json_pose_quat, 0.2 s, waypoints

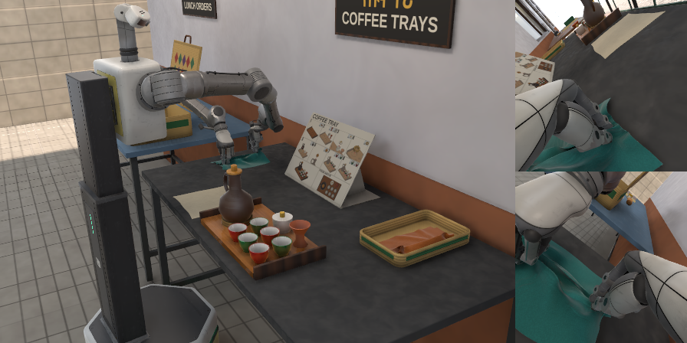R 664 135 56, 1 -1 -100, 9 100 -1, 0, tips 18 45 135, 26 52 135, 8 55 136, -11 47 60. L 509 171 17, -1 -4 -100, 15 99 -4, 0, tips 16 -39 135, 25 -53 135, 7 -56 137, -11 -44 71. Base. Camera -568 -1825 828, 50 79 -36, 84 -55 -4
{"right": {"position": [0.664, 0.135, 0.056], "rotation": [0.004, 0.043, 0.999, -0.003], "gripper": 0.000, "thumb": [0.018, 0.045, 0.135], "index": [0.026, 0.052, 0.135], "middle": [0.008, 0.055, 0.136], "ring": [-0.011, 0.047, 0.060]}, "left": {"position": [0.509, 0.171, 0.017], "rotation": [0.001, -0.074, -0.997, 0.018], "gripper": 0.000, "thumb": [0.016, -0.039, 0.135], "index": [0.025, -0.053, 0.135], "middle": [0.007, -0.056, 0.137], "ring": [-0.011, -0.044, 0.071]}, "base": [0.000, 0.000, 0.000]}

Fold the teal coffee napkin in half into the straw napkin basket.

{"right": {"thumb": [0.019, 0.064, 0.128], "index": [0.023, 0.044, 0.131], "middle": [0.006, 0.044, 0.131], "ring": [-0.011, 0.046, 0.061]}, "left": {"position": [0.509, 0.171, 0.014], "rotation": [0.002, -0.073, -0.997, 0.018], "thumb": [0.019, -0.067, 0.125], "index": [0.022, -0.043, 0.131], "middle": [0.005, -0.043, 0.130], "ring": [-0.011, -0.044, 0.068]}}
